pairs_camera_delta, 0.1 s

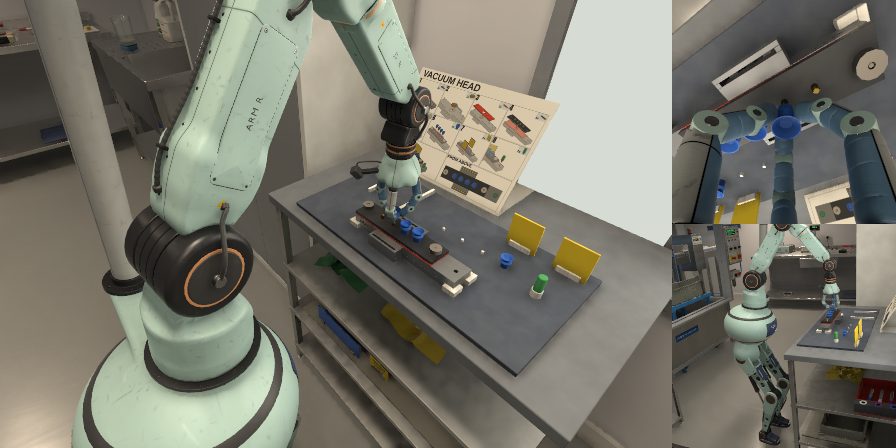R 133 -27 846, 2 77 63, 37 -60 72, 18, tips 0 -15 145, 16 10 146, -16 9 146. Base. Camera 597, -2 -79 -62

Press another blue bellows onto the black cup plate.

position x=-1 y=+3 z=+2 rotation rx=-0.2 ry=+0.4 rz=-0.5 grip=-15 thumb thumb_x=+0 thumb_y=+18 thumb_z=-10 index index_x=-24 index_y=-15 index_z=-16 middle middle_x=+24 middle_y=-14 middle_z=-16
